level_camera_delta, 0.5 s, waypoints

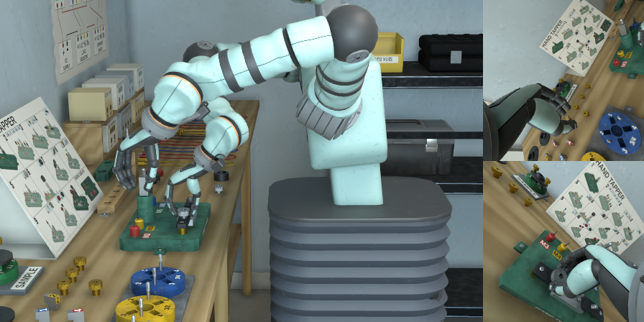R -134 551 1663, 0 100 1, -98 0 21, 22, tips 14 22 105, 21 56 106, 5 56 105. L -186 400 1361, 0 100 0, 92 0 -39, 19, tips 13 -23 105, 20 -55 105, 5 -55 105. Base. Camera 617, 0 26 97, 100 1 0

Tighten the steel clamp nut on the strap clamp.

R501500502501384499511t500494500i499509499m500507500 L500500501500500500501t500500500m500499500 B500500500
